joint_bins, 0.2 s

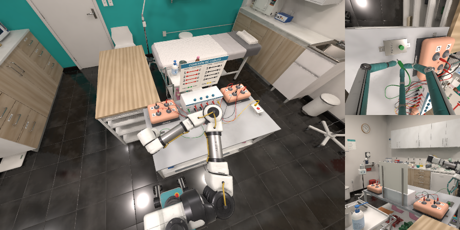R joints 115 21 -103 129 81 -96 137, 532 -26 135, 39 -25 -88, 75 -46 47, 17, tips 0 -27 200, 7 6 201, -8 4 201. Torso joints 263. Base. Camera 145 -24 975, 53 -15 -84, -27 -96 0

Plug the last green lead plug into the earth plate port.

124 123 113 133 96 131 123 3 128 128 128 128 128 128 128 128 128 128 128 128 128
